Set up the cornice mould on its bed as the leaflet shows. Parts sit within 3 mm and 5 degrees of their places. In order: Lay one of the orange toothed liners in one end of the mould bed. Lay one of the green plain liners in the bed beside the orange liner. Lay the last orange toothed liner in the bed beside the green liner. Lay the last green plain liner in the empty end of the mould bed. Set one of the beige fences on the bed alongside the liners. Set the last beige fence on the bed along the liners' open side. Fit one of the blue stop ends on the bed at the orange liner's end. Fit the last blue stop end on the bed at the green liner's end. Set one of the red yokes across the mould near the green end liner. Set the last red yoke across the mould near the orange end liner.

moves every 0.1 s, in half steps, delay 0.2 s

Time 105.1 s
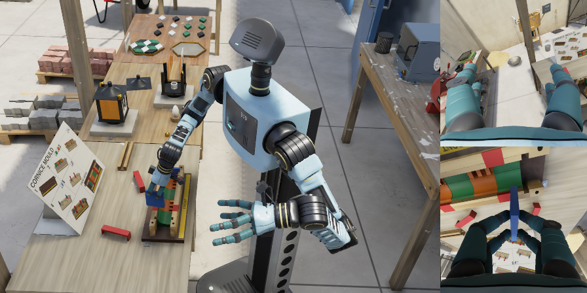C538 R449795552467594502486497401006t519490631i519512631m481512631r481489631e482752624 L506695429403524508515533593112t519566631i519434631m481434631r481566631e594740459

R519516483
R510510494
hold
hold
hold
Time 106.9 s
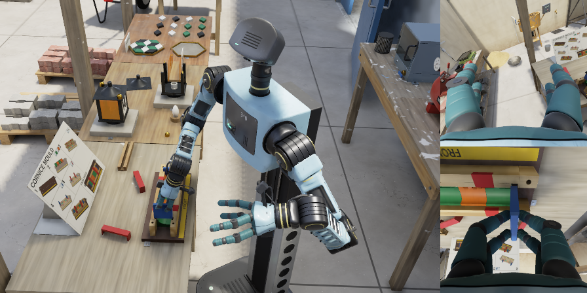C538 R454803546466594500500500400006t519490631i519512631m481512631r481489631e482753621 L506695429403524508515533593112t519566631i519434631m481434631r481566631e594740459

R502534502
R502538502
R500540502t500512495i500480490m500481490
R500540504
R500536504
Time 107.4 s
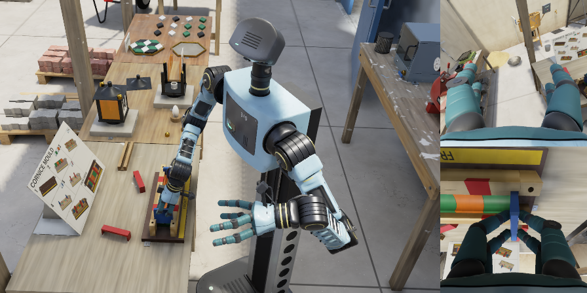C538 R454811546466594500500500400006t519490631i519512631m481512631r481489631e484754621 L506695429403524508515533593112t519566631i519434631m481434631r481566631e594740459

R502530504
R502522502
R502516504
R500510502
hold
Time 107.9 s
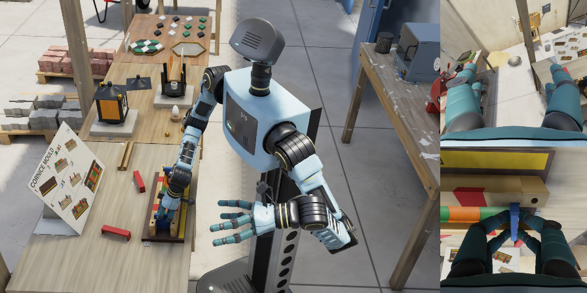C538 R454817546466594500500500400006t519490631i519512631m481512631r481489631e485754620 L506695429403524508515533593112t519566631i519434631m481434631r481566631e594740459

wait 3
R500504504t500506498i500489496m500490496r500509496
Rt500501500i500501500m500500501r500499500
Rt500498500i500502500m500502500r500498500
R500500502t500496500i500504500m500504500r500496500
R500490502t500488500i500510500m500510500r500490500
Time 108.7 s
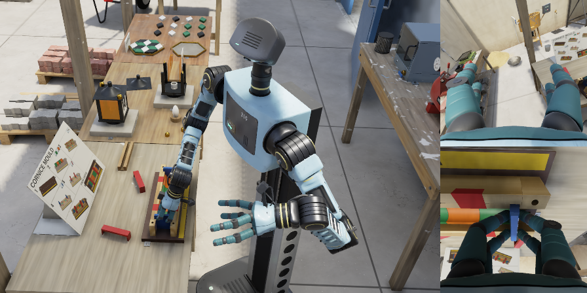C538 R454817546466594500500500400009t519489631i519514631m481513631r481488631e485754620 L506695429403523508515533593112t519566631i519434631m481434631r481566631e594741460

R500478502t500478500i500521499m500522499r500480500
R500464502t500482500i500516500m500517500r500483500
R496454502498500500500t500490500m500511500
R476446505494502498500i500503500m500503500
R450446508490504496500
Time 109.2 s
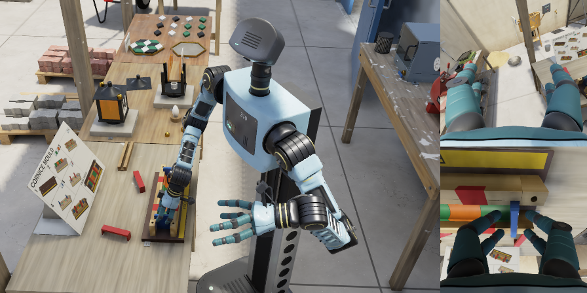C538 R454814546466594500500500400047t519468631i519531631m481531631r481470631e484754621 L506695429403524508515533593112t519566631i519434631m481434631r481566631e594740459

R414462506486508495500
R386486501484512493500
R371512492484518493500
R371530482488520493500
R383542477494520492500
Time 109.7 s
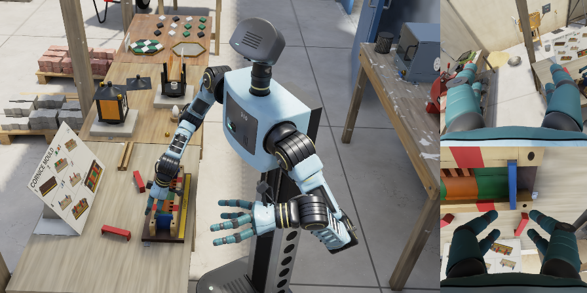C538 R439806546470595494494492401049t519468631i519532631m481532631r481468631e477751622 L506695429403523508515533593112t519566631i519434631m481434631r481566631e594741460

R397546475500520492500
R411544476506520492500
R425540479512518491500
R443534485514514491500
R459528488514512493500
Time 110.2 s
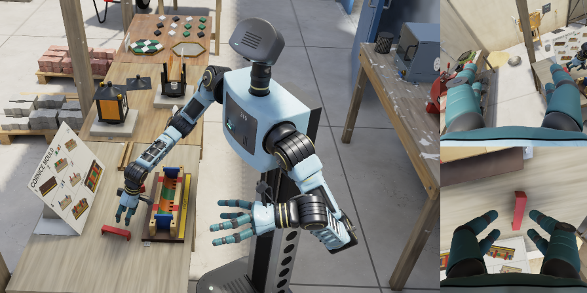C538 R415815541476597496479491403049t519468631i519532631m481532631r481468631e469750604 L506695429403524508515533593112t519566631i519434631m481434631r481566631e594741460

R476524493
R488520497506504498500
R496516500
R498510502
hold
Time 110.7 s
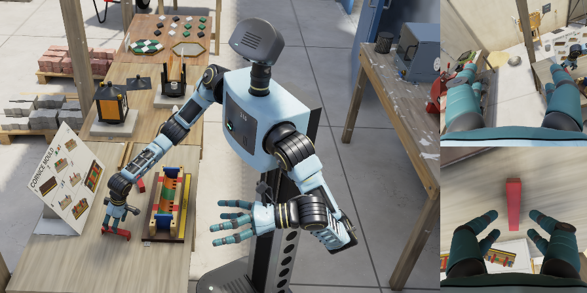C538 R407821539480598505472499404049t519468631i519532631m481532631r481468631e465747593 L506695429403524508515533593112t519566631i519434631m481434631r481566631e594741460

hold
hold
R502512502500502502500t500505500i500495500m500495500r500505500
R502524502
R502534502t500505500i500495500m500495500r500505500
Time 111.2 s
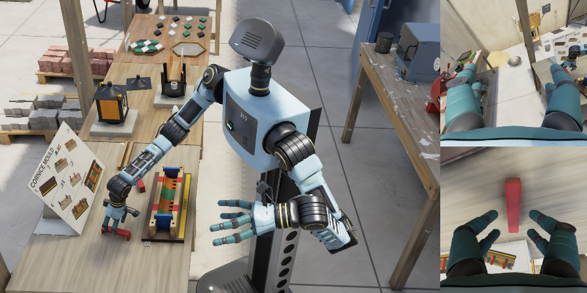C538 R407823539480598506471500404047t519468631i519532631m481532631r481468631e465747592 L506695429403524508515533593112t519566631i519434631m481434631r481566631e594741460

R500534504r500502500
R500530502t500506498i500491498m500491498r500509498
R502522502t500504499i500495499m500495499r500505499
R502514502t499500500i500499500m500499500r500501500
Rt500498501m500503501
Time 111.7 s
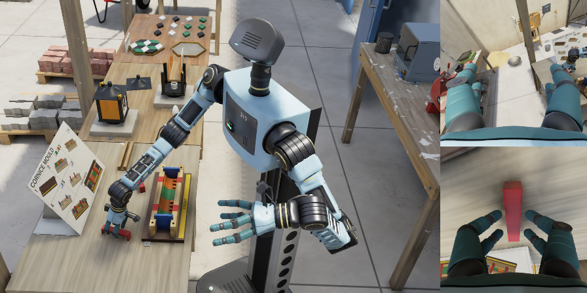C538 R407830539480598506471500404031t519476630i519523630m481523630r481477630e466747588 L506695429403524508515533593112t519566631i519434631m481434631r481566631e594741460

Ri500503501
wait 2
Rt500505500i500495500m500495500r500504500
hold
Rt500505500i500495500m500495500r500504500
Rt500505500i500495500m500495500r500504500
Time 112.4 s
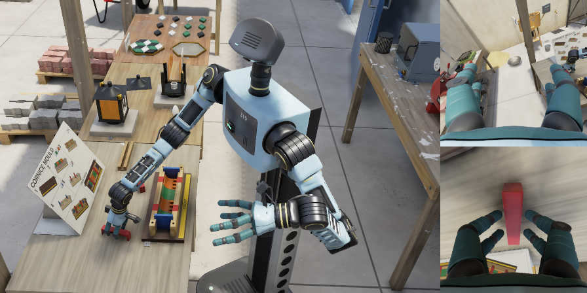C538 R407831539480598506471500404031t519477631i519524631m481524631r481476631e466747588 L506695429403524508515533593112t519566631i519434631m481434631r481566631e594741460

Rt500505500i500495500m500495500r500504500
Rt500501500i500495500m500495500r500504500
Ri500500499m500500499r500504501
Rt500506498i500492497m500492497r500506498
Rt500512496i500484494m500484494r500514495
Rt500516494i500478491m500477491r500520491
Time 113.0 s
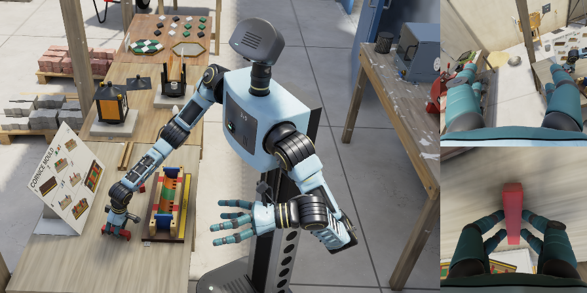C538 R407831539480598506471500404022t519481631i519519631m481519631r481481632e466747588 L506695429403524508515533593112t519566631i519434631m481434631r481566631e594741460

R500492504i500478491
R500478504m500479491
R502460504
R506448508496500502500
R513440517494496502500
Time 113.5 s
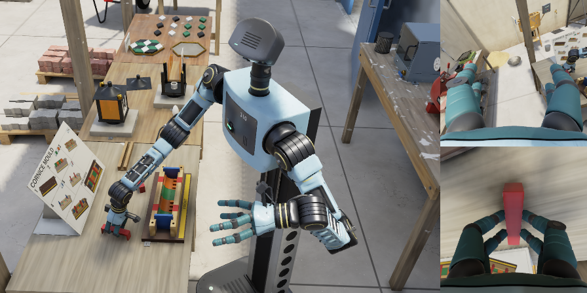C538 R407828539480598506471500404019t519482631i519518631m481518631r481482631e466747590 L505695429403524508515533593112t519566631i519434631m481434631r481566631e594741460

R523440527490492504500
R532440537488490507500
R540440546488488509500
R552436552490486506500
R565434557494484504500
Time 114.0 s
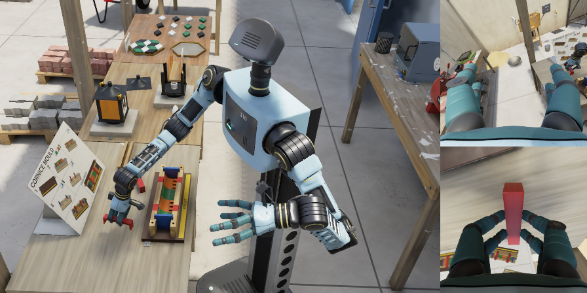C538 R412815544475597498476492403019t519482631i519518631m481518631r481482631e469750607 L506695429403523508515533593112t519566631i519434631m481434631r481566631e594741460

R583436558498482502500
R599444558502482500500
R616460551506484498500
R628480538510486496500
R627498526512488493500
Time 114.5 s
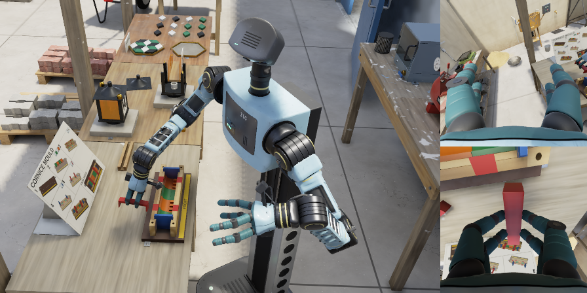C538 R430802556474596493489490401019t519482631i519518631m481518631r481482631e476747629 L505695429403523508515533593112t519566631i519434631m481434631r481566631e594741460

R617514517514490491500
R591522512512492491500
R564526507508496494500
R538524504506498496500
R520516503
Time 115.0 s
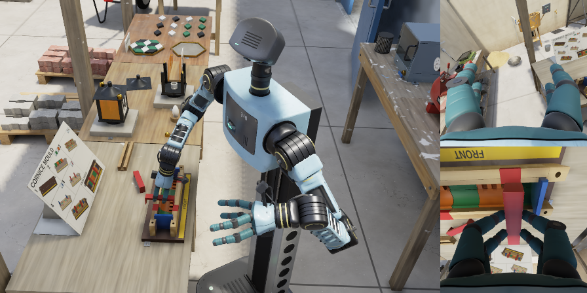C538 R453805559478598499496499400019t519482631i519518631m481518631r481482631e483747634 L506695429403524508515533593112t519566631i519434631m481434631r481566631e594740459

R506508502
hold
R502500502
hold
hold
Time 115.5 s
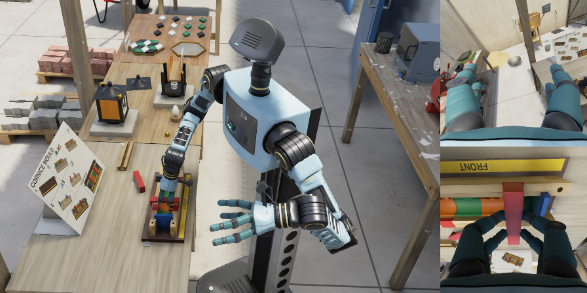C538 R455807560480598501496500400019t519482631i519518631m481518631r481482631e484748633 L505695429403524508515533593112t519566631i519434631m481434631r481566631e594740459

hold
R502510502500498502500
R502520502498496502500
R502524500498496502500
R502520502
R500520502
R502522502t500514495r500520491
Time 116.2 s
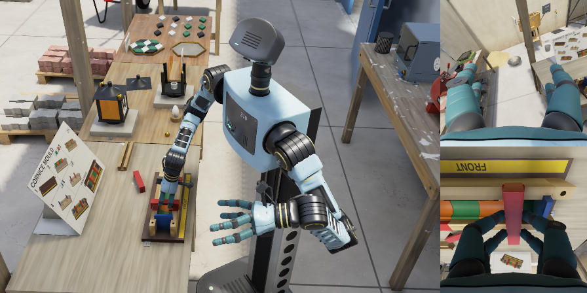C538 R455811560478598500498500400019t519482631i519518631m481518631r481482631e485748633 L506695429403524508515533593112t519566631i519434631m481434631r481566631e594740459

R502522502
R502520502
R500518502
R500514502
hold
